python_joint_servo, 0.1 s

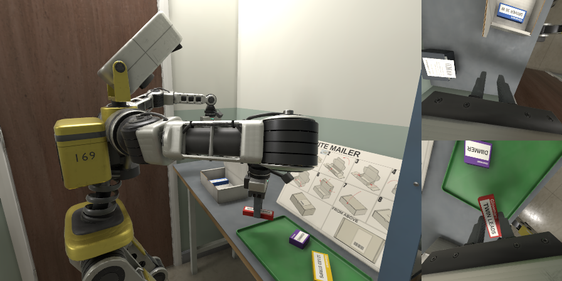R joints 102 64 -117 119 -93 73 -71, 372 -268 84, 0 0 -100, -82 -58 0, 29. L joints 110 36 -113 67 109 -86 -75, 554 269 211, 1 0 -100, -98 21 -1, 25. Torso joints 401. Base. Camera -81 -677 455, 54 81 -23, 83 -56 -1
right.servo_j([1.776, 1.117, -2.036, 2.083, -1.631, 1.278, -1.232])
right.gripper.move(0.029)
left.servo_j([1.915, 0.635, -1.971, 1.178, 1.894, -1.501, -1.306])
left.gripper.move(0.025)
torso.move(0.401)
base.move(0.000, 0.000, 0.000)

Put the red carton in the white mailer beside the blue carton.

right.servo_j([1.792, 1.020, -2.021, 2.049, -1.586, 1.283, -1.460])
right.gripper.move(0.022)
left.servo_j([1.920, 0.634, -1.969, 1.175, 1.897, -1.507, -1.307])
torso.move(0.399)
